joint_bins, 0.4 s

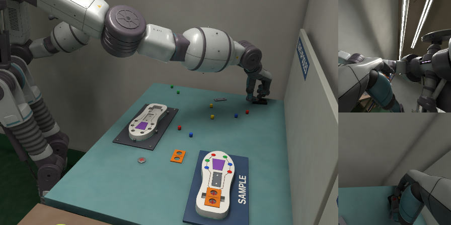R joints 65 18 -54 36 61 -41 -16, 943 -204 11, 5 -2 -100, 92 40 4, 7, tips 24 38 133, 27 75 136, 8 55 79. L joints -8 13 -6 133 127 -93 0, 163 39 345, -87 -49 1, -40 72 -57, 119, tips 21 13 152, 30 -130 154, 6 -130 154. Torso joints 568. Base. Camera 395 -1182 525, 16 86 -48, 99 -17 1

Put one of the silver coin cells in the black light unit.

128 128 128 128 128 128 128 20 127 122 130 127 134 130 128 128 128 128 128 128 128 128 128 128 255 128 128 128 128 128 128 128 128 128 128 128 128 128
